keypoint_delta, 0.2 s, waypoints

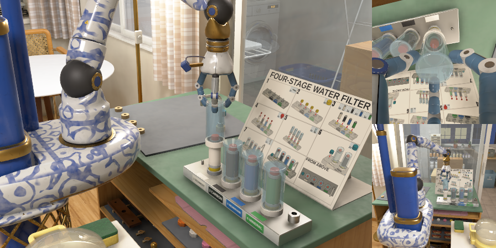R 77 413 1134, -1 100 -1, 14 1 99, 48, tips 0 -31 146, 28 16 146, -27 16 146. Base. Camera 659, 0 38 92, 100 1 0

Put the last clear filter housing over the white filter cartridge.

R500537500502501515498500486t500514495i481490492m520490492 B500500500
